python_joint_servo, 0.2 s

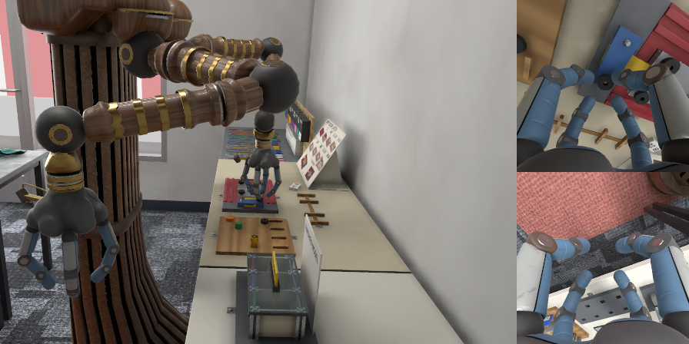R joints 37 86 103 122 100 81 0, 48 -721 198, 0 0 -100, 94 34 0, 60, tips 0 -40 179, 40 0 179, 0 40 179, -40 0 179. L joints 36 95 -131 131 -116 57 -97, 442 143 79, 1 1 -100, -95 31 0, 44, tips 0 32 179, 31 0 179, 0 -32 179, -32 0 178. Torso joints 466. Base. Camera 349 -1459 644, 5 96 -29, 100 -3 5
right.servo_j([0.649, 1.509, 1.803, 2.123, 1.749, 1.412, -0.003])
right.gripper.move(0.060)
right.move_thumb(0.000, -0.040, 0.179)
right.move_index(0.040, 0.000, 0.179)
right.move_middle(0.000, 0.040, 0.179)
right.move_ring(-0.040, 0.000, 0.179)
left.servo_j([0.621, 1.663, -2.288, 2.280, -2.024, 0.990, -1.691])
left.gripper.move(0.044)
left.move_thumb(0.000, 0.032, 0.179)
left.move_index(0.031, 0.000, 0.179)
left.move_middle(0.000, -0.032, 0.179)
left.move_ring(-0.032, 0.000, 0.178)
torso.move(0.466)
base.move(0.000, 0.000, 0.000)

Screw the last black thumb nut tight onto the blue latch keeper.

right.move_thumb(0.000, -0.039, 0.179)
left.servo_j([0.616, 1.631, -2.229, 2.277, -1.996, 1.049, -1.479])
